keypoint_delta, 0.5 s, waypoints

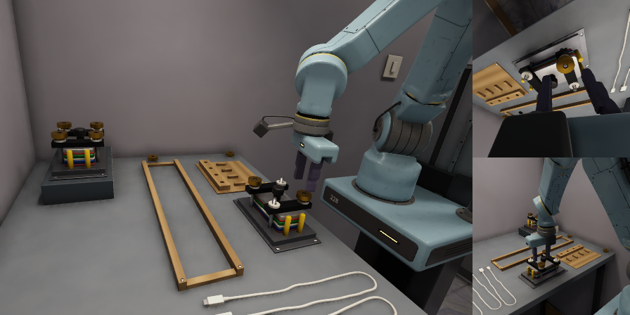R 152 206 502, 0 100 0, 20 0 -98, 43. Camera 318, 4 34 94, 99 -11 0

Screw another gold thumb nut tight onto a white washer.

R385501570475500491533500521
